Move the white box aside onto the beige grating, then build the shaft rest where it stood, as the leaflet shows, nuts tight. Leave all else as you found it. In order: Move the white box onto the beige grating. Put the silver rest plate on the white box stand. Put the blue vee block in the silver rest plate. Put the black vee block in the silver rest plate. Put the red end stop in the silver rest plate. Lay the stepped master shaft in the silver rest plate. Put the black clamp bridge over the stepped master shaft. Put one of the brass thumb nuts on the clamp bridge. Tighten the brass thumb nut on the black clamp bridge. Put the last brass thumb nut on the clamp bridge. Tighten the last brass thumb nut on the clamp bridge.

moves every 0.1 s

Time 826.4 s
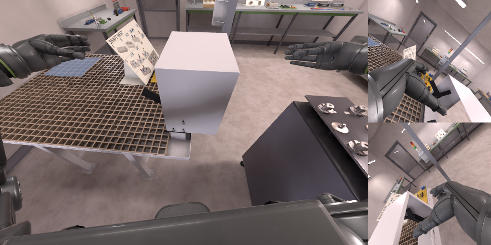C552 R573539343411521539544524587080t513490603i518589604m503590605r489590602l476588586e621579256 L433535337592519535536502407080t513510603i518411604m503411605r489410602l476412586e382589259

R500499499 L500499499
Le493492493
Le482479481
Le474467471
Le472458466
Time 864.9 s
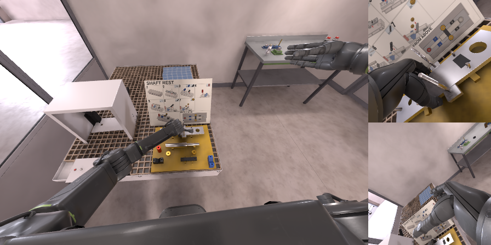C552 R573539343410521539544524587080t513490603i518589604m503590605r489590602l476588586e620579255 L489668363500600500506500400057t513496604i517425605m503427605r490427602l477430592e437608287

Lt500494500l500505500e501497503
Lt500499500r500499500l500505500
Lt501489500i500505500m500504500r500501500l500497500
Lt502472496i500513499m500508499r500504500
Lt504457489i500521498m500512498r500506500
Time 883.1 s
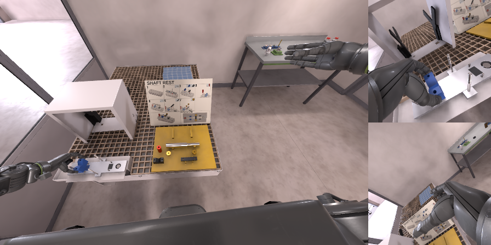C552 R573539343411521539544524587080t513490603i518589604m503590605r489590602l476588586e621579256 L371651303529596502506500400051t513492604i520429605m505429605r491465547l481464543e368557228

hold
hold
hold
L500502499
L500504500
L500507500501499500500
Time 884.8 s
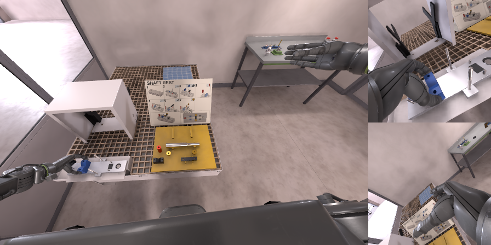C552 R573539343411521539544524587080t513490603i518589604m503590605r489590602l476588586e621579256 L371656304530595503507501400051t513492604i520429605m505429605r491465547l481464543e368561230

hold
L500502499
L500501499500500500500
hold
hold
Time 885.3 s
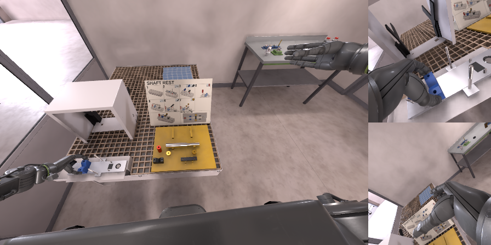C552 R573539343411521539544524587080t513490603i518589604m503590605r489590602l476588586e621579256 L371657304529596502507500400051t513492604i520429605m505429605r491465547l481464543e368562230

hold
Lt501489500i500506500m499505500
Lt499500500i499500500m500500501
L500500499t500501500i500499500m500499500
Lt500501500i500498500m500498500
Lt500501500i500498500m500498499
Lt500502500i500497500m500497500
Lt500509500i500492500m500492500r500500501l500501503
Lt500513500i500488500m500487500r500501505
Lt500512499i500488499m500488500r500501504l500501503
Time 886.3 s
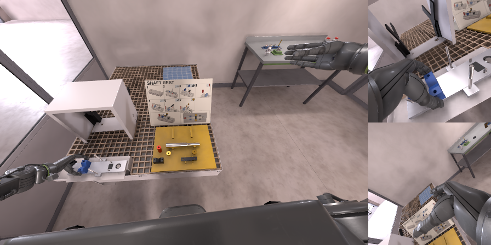C552 R573539343411521539544524587080t513490603i518589604m503590605r489590602l476588586e621579256 L371657304529596502507500400071t513502605i520419605m505419605r491465548l481465544e368562230

Li500494499m500493500r500501506l501501504
hold
Lt500501500r500501504l500500502
Lr500500502l500500501
Ll500500501
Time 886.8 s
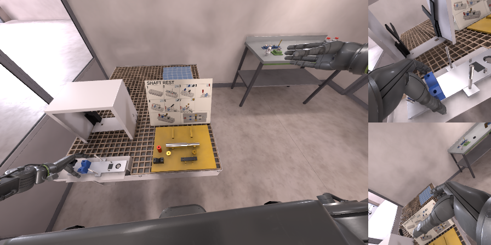C552 R573539343411521539544524587080t513490603i518589604m503590605r489590602l476588586e621579256 L371657304529596502507500400080t513509604i520413605m505412605r491466555l481466548e368562230

hold
hold
L501496499
L501491499
L501479499
L500465498
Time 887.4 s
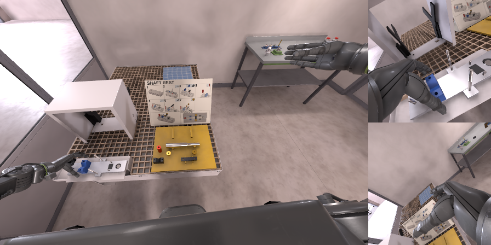C552 R573539343411521539544524587080t513490603i518589604m503590605r489590602l476588586e621579256 L371653304529596502507500400080t513509604i520413605m505412605r491466555l482466549e368560229

L506455496501502502500
L515451492503506506500
L526458488505510510500
L535472484507513513500
L541486481507514515500
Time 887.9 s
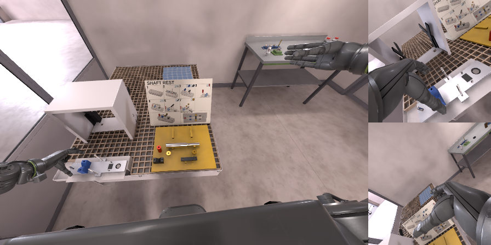C552 R573539343411521539544524587080t513490603i518589604m503590605r489590602l476588586e621579256 L378638300518598505496506400080t513509604i520413605m505412605r491466555l482466549e369544224

L544496480508515517500
L545501480508516517500e502490499
L545504481508517516500
L547505483508518515500
L548505485508518514500
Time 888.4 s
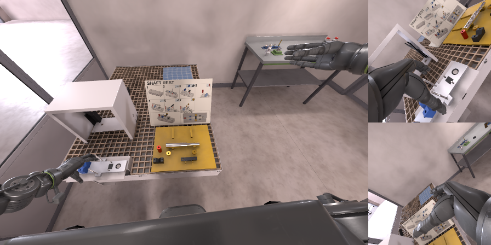C552 R573539343411521539544524587080t513490603i518589604m503590605r489590602l476588586e621579256 L396639293497599515472513405080t513509604i520413605m505412605r491466555l482466549e369540223

L549506487507520512500
L550507489506521511500
L551508492505522509500
L551509495504523507500
L551510498502524504500
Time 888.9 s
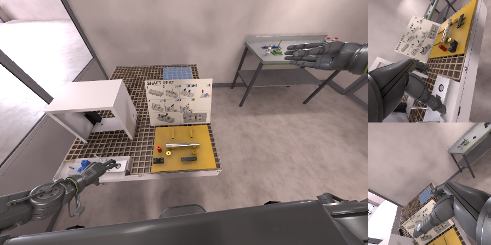C552 R573539343411521539544524587080t513490603i518589604m503590605r489590602l476588586e621579256 L416642290489596524443514419080t513509604i520413605m505412605r491466555l482466549e368547227

L550510502501525503500
L549511506500525502500
L547510510500525502500
L546511514500525502500
L546511517500525502500
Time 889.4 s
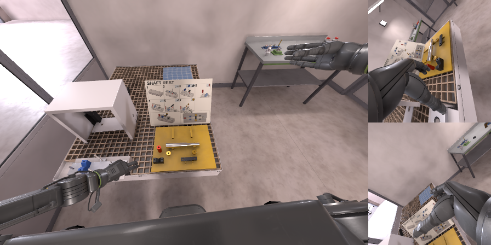C552 R573539343411521539544524587080t513490603i518589604m503590605r489590602l476588586e621579256 L435647294494596527419511442080t513509604i520413605m505412605r491466555l482466549e368566230

L546511521500525503500
L544512525500525504500
L543512528500525504500
L541513532501525505500
L539513534501525506500
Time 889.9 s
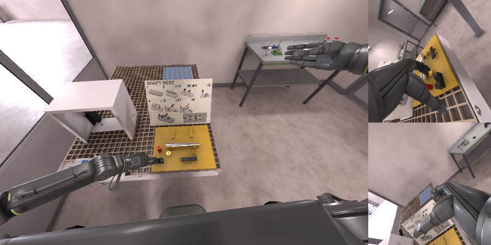C552 R573539343411521539544524587080t513490603i518589604m503590605r489590602l476588586e621579256 L452652306498596528404506472080t513509604i520413605m505412605r491466555l482466549e375584243

L536513535501524506500
L530513529501519505500
L520515519500513504500
L510513509
L503509503500503501500
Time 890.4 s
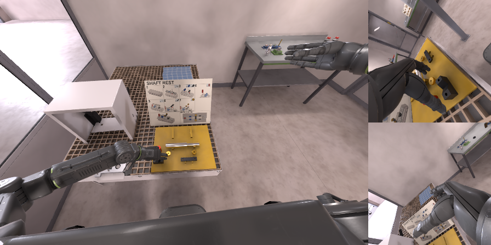C552 R573539343411521539544524587080t513490603i518589604m503590605r489590602l476588586e620580255 L461658315498596529400500493080t513509604i520413605m505412605r491466555l482466549e383593259

L500504500
hold
hold
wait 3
L498499499
hold
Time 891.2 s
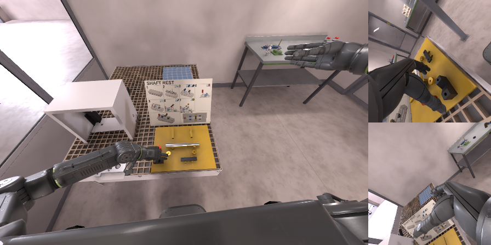C552 R573539343410521539544524587080t513490603i518589604m503590605r489590602l476588586e621580256 L461659315498596529400500494080t513509604i520413605m505412605r491466555l482466549e384593259

hold
hold
hold
L500505499t500496501i500508501m500504500l501501501
L500511499
L500519499t500493501m500504500
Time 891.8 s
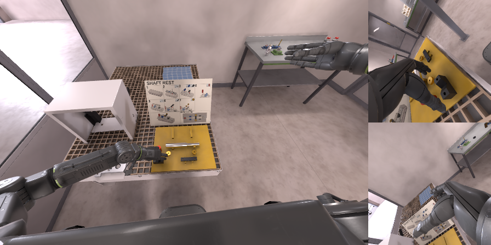C552 R573539343410521539544524587080t513490603i518589604m503590605r489590602l476588586e621580256 L461660315498596529400500494077t513506605i520419605m505415605r491466555l482467550e384594259

L500523499i500505500m500505500
L500523499t500496500i500505500
L500519499t500497500m500505500
L499512499t500497500i500505500m500505500
Lt500497500i500505500m500505500
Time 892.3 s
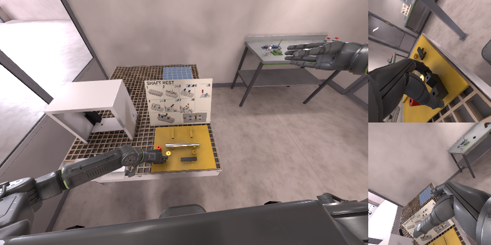C552 R573539343411521539544524587080t513490603i518589604m503590605r489590602l476588586e621580256 L461668315498596529400500494063t513500605i520426605m505422605r491466555l482467550e387597260

Li500505500m500505500
Lt500498500i500499500m500505500
Lt500497500i500498500m500505500
Li500498500m500505500
Lm500505500
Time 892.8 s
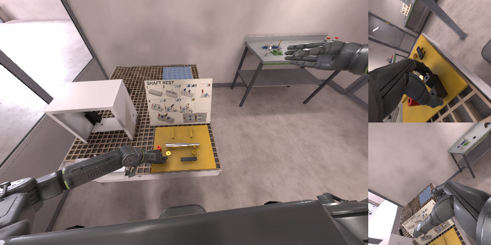C552 R573539343410521539544524587080t513490603i518589604m503590605r489590602l476588586e621580256 L461669315498596529400500494056t513496605i520427605m505429605r491466555l482467550e387597260

Lt499497500m500500499
Lt500494500i499504500m500503499l500500499
Lt500486500i499508500m500507499r500500498l500500498
Lt501480498i499511499m500511498
Lm500511498r500500498l501500498
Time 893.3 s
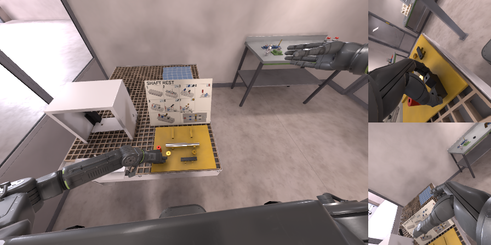C552 R573539343410521539544524587080t513490603i518589604m503590605r489590602l476588586e621580256 L461669315498596529400500494051t513494605i520430605m505430605r491466554l482467549e387597260

Lt501479497i500510499m500512497r500500498l501499498
Lr500500498
Lm500512498r500500498l500500498
Lr500500498l500500498
hold
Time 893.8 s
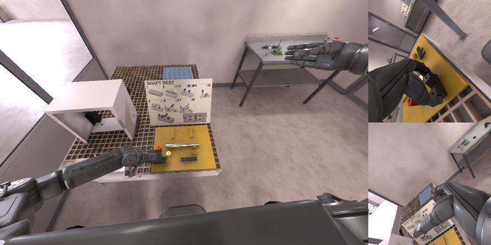C552 R573539343410521539544524587080t513490603i518589604m503590605r489590602l476588586e621580256 L461669315498596529400500494051t513494605i520430605m506430605r492466551l482467546e387597260

Lr500500498l500500498
hold
L499494498r500499498l500499498
L498486498501499499500
L493476498501495498500
L486469497500490496500
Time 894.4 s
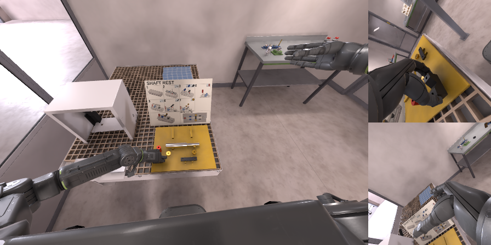C552 R573539343410521539544524587080t513490603i518589604m503590605r489590602l476588586e621580255 L461665315498596530400501493051t513494605i520430605m506430605r492465548l482465543e385596259

L478471495500485495500r500499499
L472478494500481494500
L469485493500478493500
L467489493500477493500
L467490493500476493500
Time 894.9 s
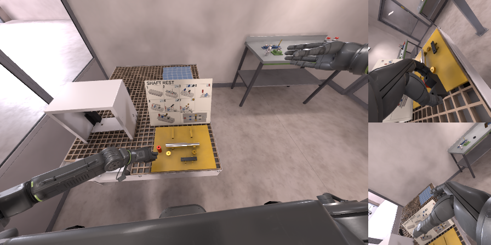C552 R573539343410521539544524587080t513490603i518589604m503590605r489590602l476588586e621580256 L451657314499596529406508467051t513494605i520430605m506430605r492465547l482465543e378590248

L467491494501476493500
L467491494501476494500
L467492493501476495500
L467493493501476495500
L467493493501476496500
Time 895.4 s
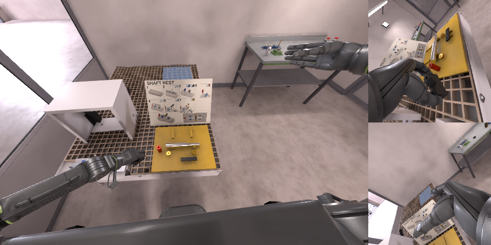C552 R573539343410521539544524587080t513490603i518589604m503590605r489590602l476588586e621580256 L437653311497596529423516438051t513494605i520430605m506430605r492465547l482465543e374585235

L467494494501476496500
L468494494500476497500
L468495494499475499500
L468495494498475500500
L469496494498475502500
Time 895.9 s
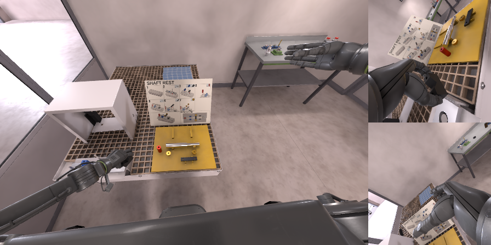C552 R573539343410521539544524587080t513490603i518589604m503590605r489590602l476588586e621580256 L424651309491596526448518416051t513494605i520430605m506430605r492465547l482465543e373582225

L469496495497475503500
L470497495495476504500e500498494
L470497495494476504500e500499498
L471497495494476505500e500500500
L472498495493476506500e502505501
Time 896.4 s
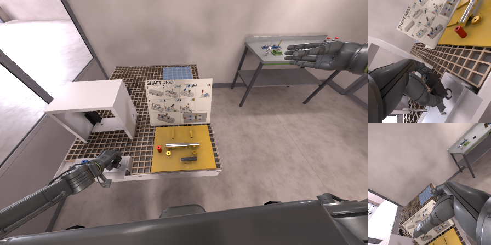C552 R573539343410521539544524587080t513490603i518589604m503590605r489590602l476588586e621579256 L412650307480597516478511403051t513494605i520430605m506430605r492465547l482465543e373581222

L472499496492477506500e503509502
L474500496492478506500e505513503
L480505496493483505500
L487509497495489504500
L494509498
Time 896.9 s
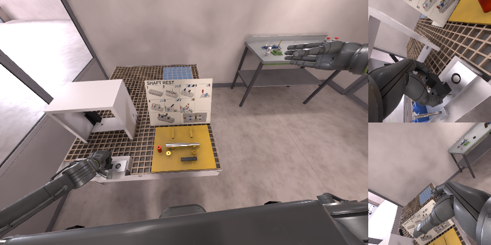C552 R573539343411521539544524587080t513490603i518589604m503590605r489590602l476588586e621579256 L402651306472596500504501400051t513494605i520430605m506430605r492465547l482465543e375585223

hold
L499502498500499500500
hold
L500500499
hold
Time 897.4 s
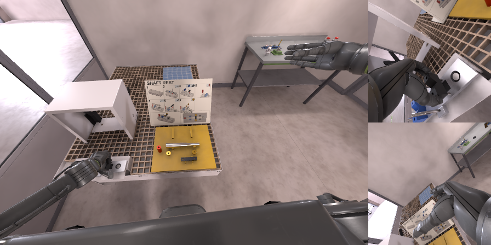C552 R573539343411521539544524587080t513490603i518589604m503590605r489590602l476588586e621579256 L401652306471596499506501400051t513494605i520430605m506430605r492465547l482465543e376587222

L500501499
L500504500499499501500
L501507500t502479498m499512498r500499499l500499500
L501508501
L500508500500499500500
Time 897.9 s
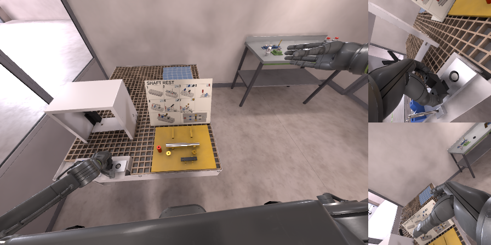C552 R573539343411521539544524587080t513490603i518589604m503590605r489590602l476588586e621579256 L402654306470595498507500400051t514494605i520430605m505430605r492464547l482465543e377589223

L500508500
L500507499
hold
hold
hold
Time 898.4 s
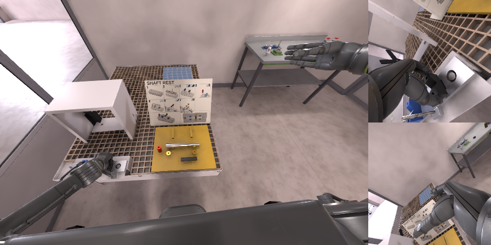C552 R573539343411521539544524587080t513490603i518589604m503590605r489590602l476588586e621579256 L402657306470595497508500400051t514494605i520430605m505431605r492464547l482464543e378591223

hold
hold
hold
hold
L501499499t500479498
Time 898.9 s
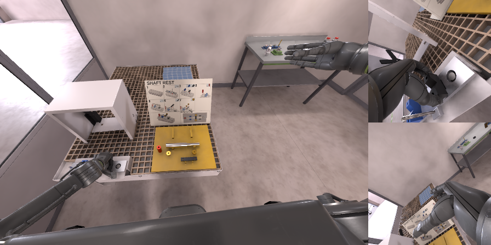C552 R573539343411521539544524587080t513490603i518589604m503590605r489590602l476588586e621579256 L402657306470595498508500400051t514494605i520430605m505431605r492464547l482464543e378591222

hold
hold
hold
L500501499
L499503499500500499500
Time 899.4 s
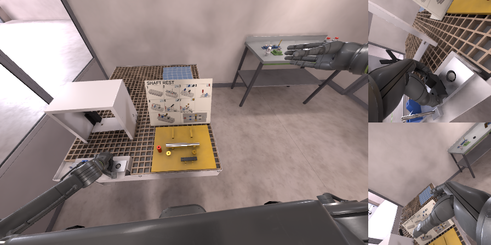C552 R573539343411521539544524587080t513490603i518589604m503590605r489590602l476588586e621579256 L402657306470595498508500400051t513494605i520431605m505431605r492464547l482464543e378592222

L499505499
L499506499500501498500
hold
hold
hold
hold
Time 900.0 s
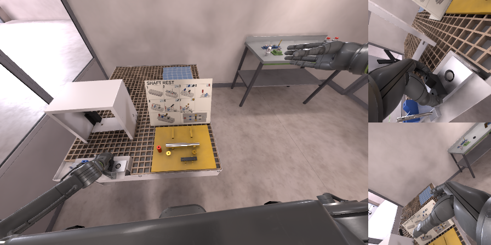C552 R573539343410521539544524587080t513490603i518589604m503590605r489590602l476588586e621579256 L401659306472596498507500400051t513494605i520431605m505431605r492464547l482464543e378592222

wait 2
Lt501489500i499504500m500506499
Lt501500500i500500501m500501500
Lt500501500i500499500m500499500
Lt500501500i500498500m500498500
Lt500502500i500498499m500498500
Lt500502500i500497500m500497500
L500499499t500505500i500494500m500493500r500501503l500502502
Lt499503500m500494500l500501502
Lt499501500i500496500r500502506l501502505
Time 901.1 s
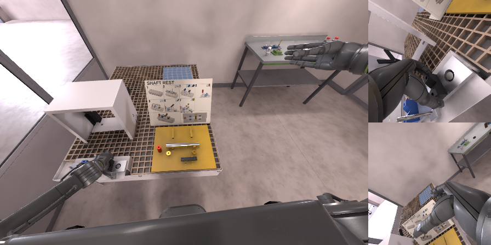C552 R573539343411521539544524587080t513490603i518589604m503590605r489590602l476588586e621579256 L402659306472596498507500400064t513500605i520423605m505423605r492465549l481466544e378592222

Lr500500504l500501502
L500496499r500500503l501502503
L500491499r500500502l501501502
L504483500502500499500
L511474503506501497500r500500502
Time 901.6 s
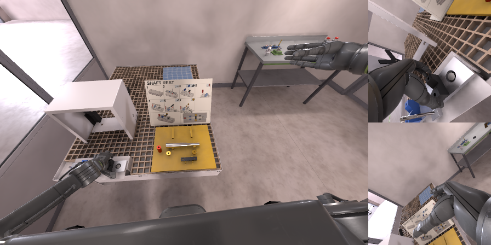C552 R573539343411521539544524587080t513490603i518589604m503590605r489590602l476588586e621579256 L402656306472596498507500400065t512500605i520422605m505422605r492465554l483468548e377590222

L521473507510502494500r500500501l500500501
L530479511515502491500
L540487515517503488500r500501501
L548493518519503487500
L555496521517504487500l500499501e530543499
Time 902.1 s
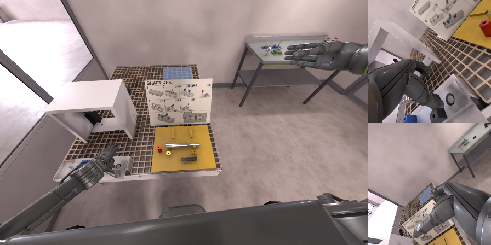C552 R573539343411521539544524587080t513490603i518589604m503590605r489590602l476588586e621579256 L414649312484597517505518402065t512500605i520422605m505422605r492466555l482468549e381595220

L560498524514503489500e535547508
L563500526508503491500e539548520
L564502528501502492500e542546532
L565503529494502494500
L564505530487502496500
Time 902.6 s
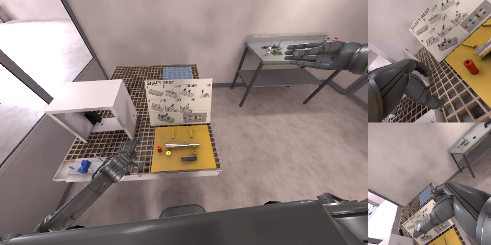C552 R573539343411521539544524587080t513490603i518589604m503590605r489590602l476588586e621579256 L439649323497597526505526404065t512500605i520422605m505422605r492466556l482467550e396614228

L561505528482502497500
L556506526480502498500
L544507519482502498500
L528510512488501499500
L514510505
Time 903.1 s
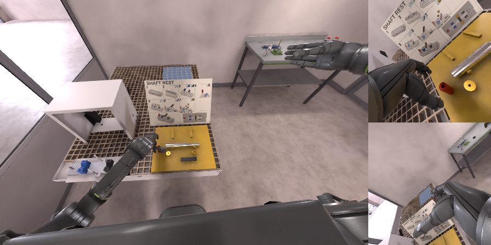C552 R573539343411521539544524587080t513490603i518589604m503590605r489590602l476588586e620579255 L459653332500600502504502400065t512500605i520422605m505422605r492466556l482467550e413623248

hold
L501503499499501500500
hold
hold
hold
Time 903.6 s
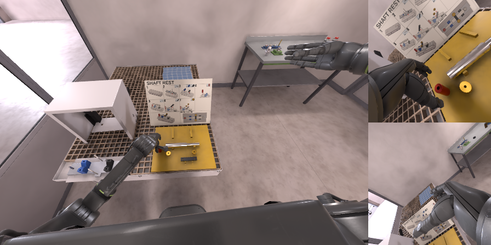C552 R573539343410521539544524587080t513490603i518589604m503590605r489590602l476588586e621580256 L461655332500600500503500400065t512500605i520422605m505422605r492466556l482467550e415623250

hold
hold
L498500499
L497500499
hold
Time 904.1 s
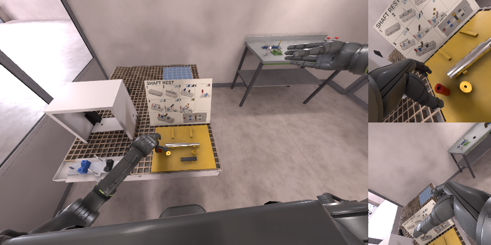C552 R573539343410521539544524587080t513490603i518589604m503590605r489590602l476588586e620580256 L461655332500600500503500400065t512500605i520422605m505422605r492466556l482467550e415623250

hold
hold
L499501499t500498500i500502500m500503500
L499503498t500496500i500504500m500505500
L499508498i500505500m500505500
L499512498501499500500t500496500i500505500m500505500
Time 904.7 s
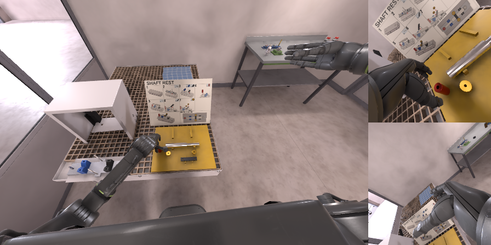C552 R573539343410521539544524587080t513490603i518589604m503590605r489590602l476588586e620580256 L461656332500600500503500400057t513496605i520426605m505426605r492466556l482467550e414623250

L499515498t500496500i500505500m500505500
L499516498i500505500m500505500
L500516498t500496500i500505500m500505500
L500515499t500496500i500505500m500505500
L499512499t500496500i500505500m500505500
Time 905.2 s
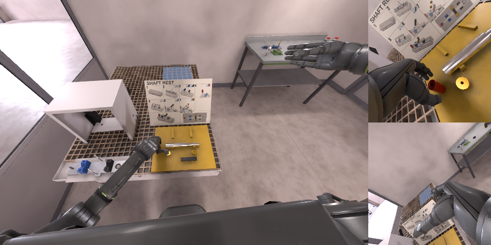C552 R573539343410521539544524587080t513490603i518589604m503590605r489590602l476588586e620580256 L461663332500600500504500400044t513491605i520434605m505434605r492466556l482467550e416624248

L499508499t500496500i500505500m500505500
L499505499t500496500i500505500m500505500
Lt500496500i500505500m500505500
Lt500495500i500505500m500505500
Lt500495500i500505500m500505500
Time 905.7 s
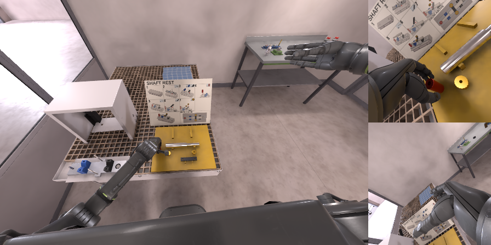C552 R573539343410521539544524587080t513490603i518589604m503590605r489590602l476588586e620580256 L461665332500600501504501400031t513485605i520441605m505442605r492466556l482467550e416624247

Lt500495500i500506500m500505500
Lt500495500i500506500m500505500
Lt500495500i500506500m500505500
Lt500494500i500506500m500505500
Lt500494500i500506500m500505500
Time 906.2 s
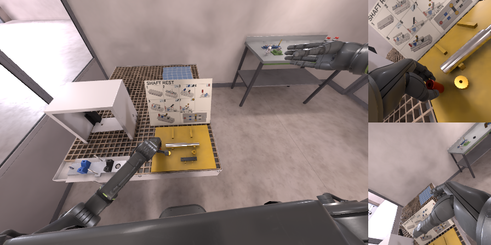C552 R573539343410521539544524587080t513490603i518589604m503590605r489590602l476588586e620580256 L461665332500600501504501400019t513480605i520448606m505448606r492466556l482467550e416624247

Lt500495499i499503499m500502499
L499496499t501487496i499506497m500505497r500500498l500500498
L499490499t502479493i498509496m500508495
L497478498501500499500t502478492i498511496m500509495r500500497e492496504
L493463497502499500500t502478493i498512496m499510496l501500498
